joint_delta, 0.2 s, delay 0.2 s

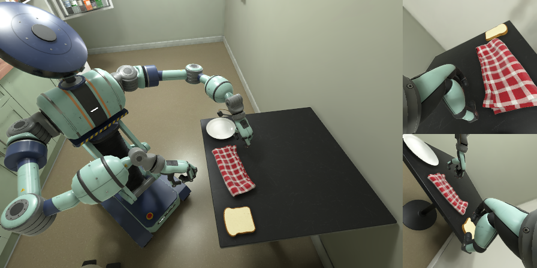R joints 89 26 -86 103 53 -58 23, 592 32 151, 37 -8 -93, 52 84 14, 18, tips 17 24 107, 17 70 108, 6 44 75, -10 40 66. L joints 67 62 -66 84 80 -55 1, 626 398 52, -2 -1 -100, -95 32 2, 24, tips 16 -20 107, 17 -74 108, 6 -44 74, -10 -41 66. Torso joints 263. Camera 884 -186 826, -44 50 -75, 78 62 -5

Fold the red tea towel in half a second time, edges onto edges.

R500500500500500500500501t500500501i499501500m500500500r500500499 L520511465572360465783501t500500500i500500500m500500500r500500500
